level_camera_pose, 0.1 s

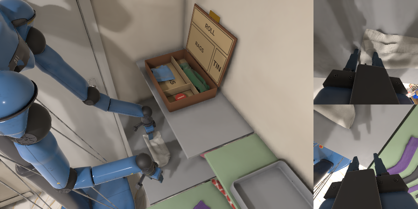R -61 1083 439, 20 98 7, 90 -15 -41, 46. L -111 1182 766, 2 100 -4, 36 -5 -93, 44. Base. Camera 1196, -4 75 65, 100 5 0
R485771360520598507590485459046 L472796442502600496536495407044 B500500500

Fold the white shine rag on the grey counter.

L472796441502600495535495407044
